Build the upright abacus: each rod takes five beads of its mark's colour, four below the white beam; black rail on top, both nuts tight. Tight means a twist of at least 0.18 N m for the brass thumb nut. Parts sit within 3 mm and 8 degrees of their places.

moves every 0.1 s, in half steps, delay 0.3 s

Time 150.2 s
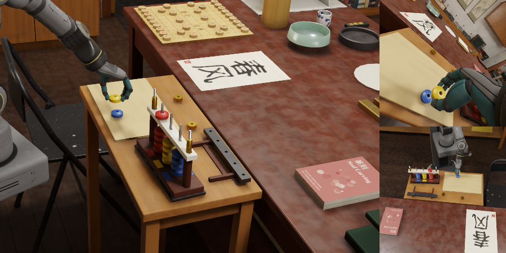C532 R460717628500600500599500515028t513519604i520559605m505559605e396622573

R545442384498500499500t500503500i500499500m500499500
R548440387t500502500
R557440390
R565442397t500502500
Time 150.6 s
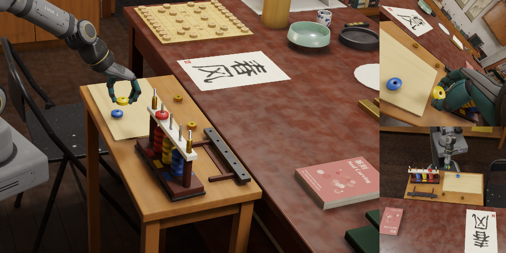C532 R468707607500600501599500515028t513519604i520559605m505559605e387621561

R579444406i500499500
R590446418t500501500
R598452431m501499500
R597462448
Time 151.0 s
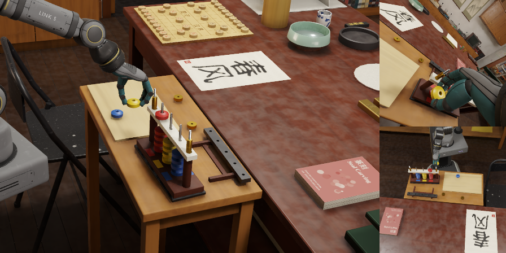C532 R477696587500600501599500514029t513518605i520559606m505559605e383621554

R576484466i499500500
R551506481
R524514491
hold
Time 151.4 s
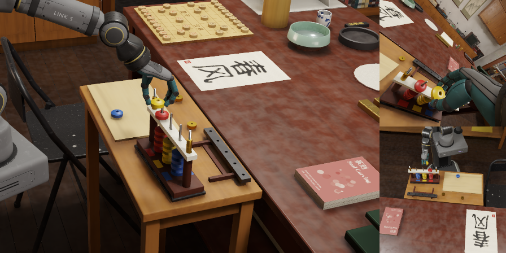C532 R495687573499600500599501515029t513518605i520559606m506560606e395621563

hold
hold
hold
hold
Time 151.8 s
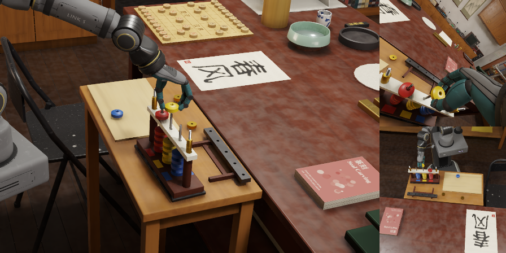C532 R499688571500600500599500515029t513518605i520559606m506560606e398621566

R499502502
R499502504
hold
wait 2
R501508503
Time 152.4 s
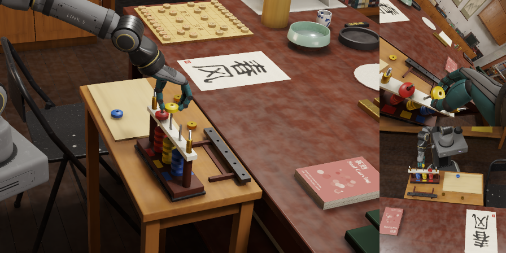C532 R499689572500600500599500515029t513518605i520559606m506560606e398621566

R503516503
R503524503
R501526503
R500536500
R500546500
